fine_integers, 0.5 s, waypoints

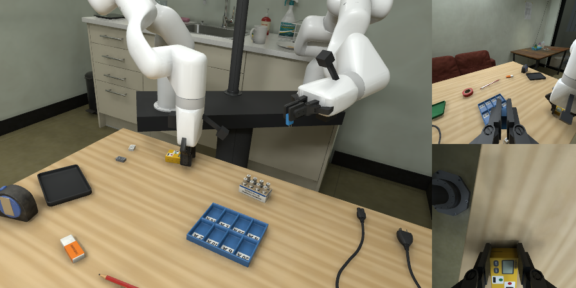R 531 -323 786, 0 0 -100, 92 -40 0, 39. L 710 -122 991, 30 -93 -20, -95 -30 -5, 7. Camera 1259 -451 1225, -85 24 -48, 23 97 8
53104,-32272,78647,-26275,-17218,22,3912,71001,-12215,99100,15825,-12152,13427,693

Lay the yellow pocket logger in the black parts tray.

54024,-31798,83126,-28514,-12661,-247,2928,71006,-12209,99106,15826,-12150,13428,0
